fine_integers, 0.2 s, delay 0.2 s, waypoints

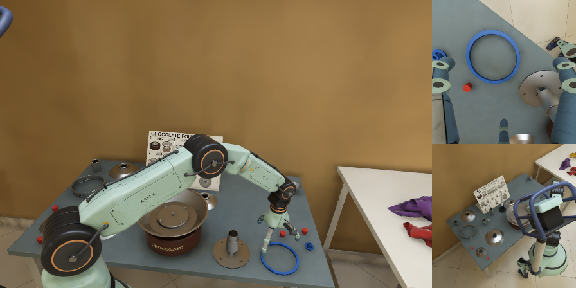R 327 -544 109, 0 -2 -100, -4 100 -2, 142, tips 0 -93 140, 81 47 140, -80 47 140. Base. Camera -441 -356 913, 88 6 -47, 9 -100 4
32727,-54388,10874,-586,31385,-273,14210,0,-9303,13978,8067,4654,13995,-8050,4666,14014,0,0,0

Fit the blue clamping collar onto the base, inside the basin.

31968,-57943,5217,-90,31429,-112,14210,0,-9334,13941,8101,4652,13967,-8074,4686,13997,13,-3,-1
